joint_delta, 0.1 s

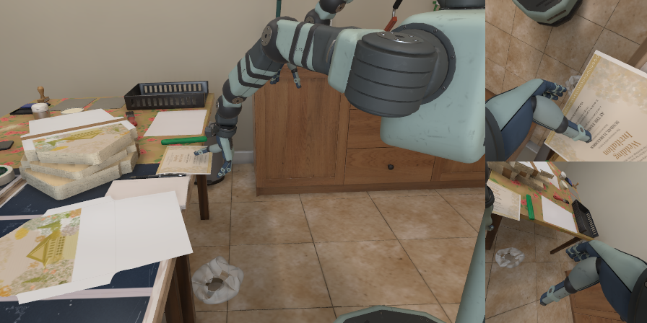R joints 147 10 16 108 19 -3 -4, 560 -174 892, 0 0 -100, 100 0 0, 81, tips 13 -10 103, 18 89 104, 3 90 105, -11 90 102. L joints 100 -23 -12 55 -10 -28 -115, 645 81 684, 70 35 -62, 45 46 77, 81, tips 13 9 104, 18 -88 104, 3 -89 105, -11 -89 102. Torso joints 604. Camera -147 719 1143, 65 -64 -41, -71 -70 -3

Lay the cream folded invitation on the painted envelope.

R502500500500501497500500 L519493544530587524450484t500487501i500510501m500510500r500510500 T498
